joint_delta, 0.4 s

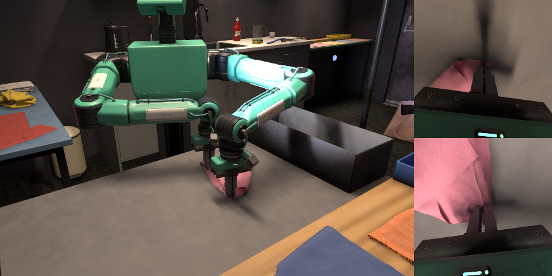R joints 81 2 -91 93 81 -89 76, 481 129 13, 0 1 -100, 26 -97 -1, 7. L joints 89 33 -98 85 89 -81 70, 660 174 13, 1 0 -100, 30 -96 1, 2. Torso joints 449. Base. Camera 1437 32 534, -91 9 -40, 10 99 -2

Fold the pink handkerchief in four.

R498500499499498501500495 L497500499499498502499499 B500500500
